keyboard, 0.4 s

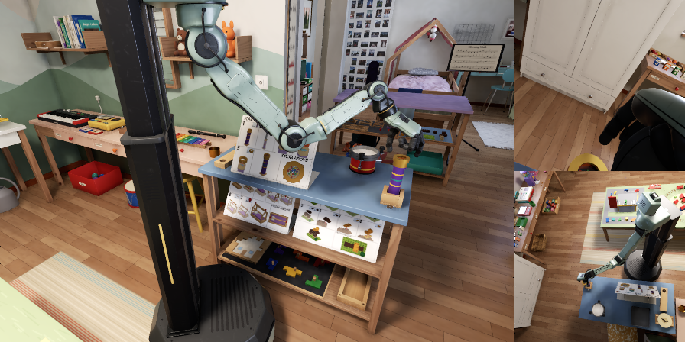R 555 432 987, 12 98 13, 80 -2 -60, 50, tips 19 9 149, 20 104 150, 8 52 89, -13 49 79. Base. Camera 665, -1 46 89, 100 2 0

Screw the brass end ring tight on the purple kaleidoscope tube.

> d1 r7 w1 k7 q4 j6
